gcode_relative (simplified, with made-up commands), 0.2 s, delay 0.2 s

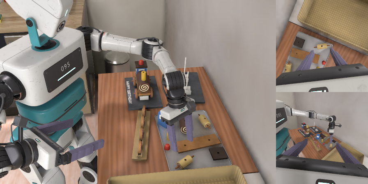R 400 -222 319, 21 91 -35, 98 -21 4, 128. L 606 71 110, 23 -9 -97, -39 -92 0, 71. Base. Camera 846 -671 929, -40 69 -60, 87 49 -2

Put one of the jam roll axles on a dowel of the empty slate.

T2 G91 G1 X3.9 Y-2.4 Z-10.7 A0.5 B0.5 C0.0 S70.7
